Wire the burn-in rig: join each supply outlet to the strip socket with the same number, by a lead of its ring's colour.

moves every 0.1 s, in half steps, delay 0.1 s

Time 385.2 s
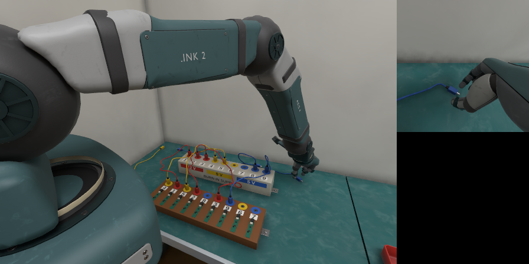C523 R592617408491596526595500532014t515526624i516567625m506543574e525503346

R511522517
R509524511
R505522506
R502520503
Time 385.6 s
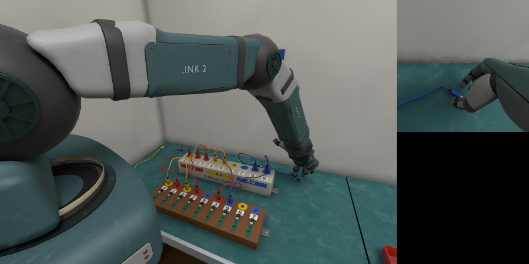C523 R594622412491596526595500532014t515526624i516567625m506543574e525511346

R500512500
hold
Rt501505500i500496500
hold
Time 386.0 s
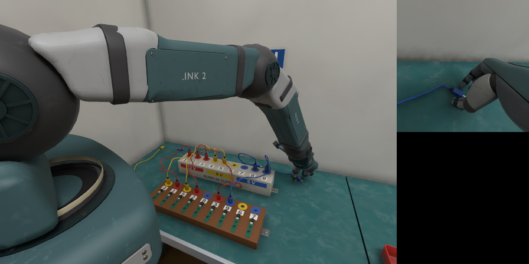C523 R594624412491596526595500532014t515526624i516567625m506543574e525512346

Rt500505500
Rt500505500i500496500
Rt500506500i500496500
Ri500496500
